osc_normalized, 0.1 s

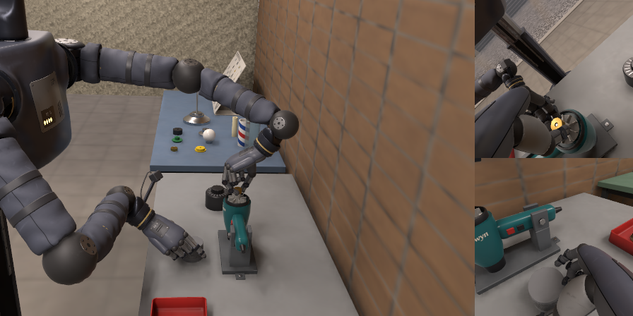R 446 33 36, 42 49 -77, 76 -65 0, 57, tips 15 -3 125, 15 96 125, 6 43 75, -10 40 66, -22 39 59. L 560 124 166, 1 -1 -100, 100 5 1, 6, tips 27 -38 123, 22 -64 125, 5 -52 122, -10 -43 56, -22 -42 51. Camera 613 -1001 735, -5 92 -39, 100 8 5

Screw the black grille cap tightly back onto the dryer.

[0.000, 0.000, 0.000, 0.000, 0.000, 0.000, -0.19, 0.000, 0.000, 0.000, 0.000, 0.000, 0.000, 0.000, 0.000, 0.000, 0.000, 0.000, 0.000, 0.000, 0.000, 0.000, 0.000, 0.000, 0.000, -0.002, 0.002, -0.165, 1.00, -0.013, 0.017, 0.011, 0.003, -0.017, 0.010, 0.003, -0.012, 0.008, 0.000, 0.000, 0.000, 0.000, 0.000, 0.000]
